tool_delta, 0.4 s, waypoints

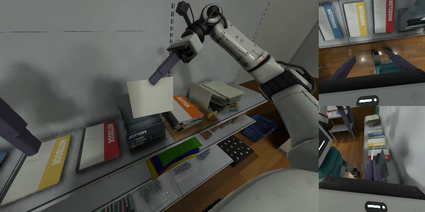R -21 142 342, -69 63 -36, -30 20 93, 2. L -270 153 68, 0 100 0, 88 0 47, 128. Base. Head -28 36. Camera 416, 0 59 81, 100 0 0

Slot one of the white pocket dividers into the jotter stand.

R511518548514499490498 L500500500500500500500 B500500500 E501500
